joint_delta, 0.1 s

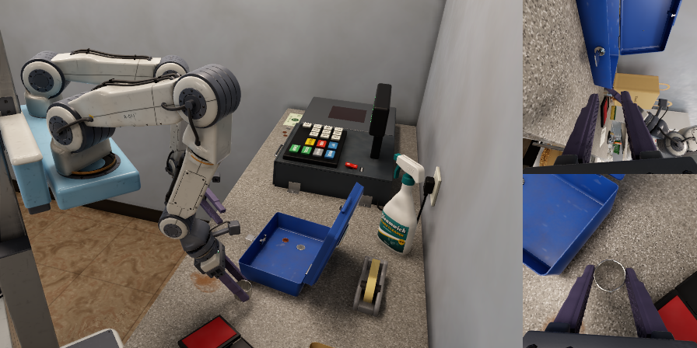R joints 59 63 139 159 56 -14, 520 -450 951, 50 -28 -82, -48 -88 0, 42. L joints -27 83 103 120 83 92, 592 -204 985, 5 -98 -17, 14 -16 98, 30. Torso joints 917. Camera 124 -1077 1677, 49 72 -49, 84 -55 4

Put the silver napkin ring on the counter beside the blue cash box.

R500531481502511495490
